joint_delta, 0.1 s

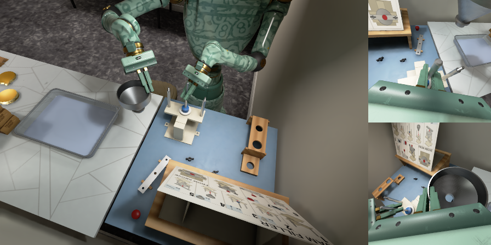R joints 54 64 -32 109 95 -73 -155, 568 -315 368, 68 37 -64, 48 -88 0, 5. L joints 49 -10 -58 91 37 -90 -125, 501 -182 256, 59 -49 -64, -64 -77 0, 9. Torso joints 350. Base. Camera 1012 -210 875, -52 4 -85, -1 100 5

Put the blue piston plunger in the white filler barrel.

R501500500499499500499495 L489511481480479543494491 B500500500
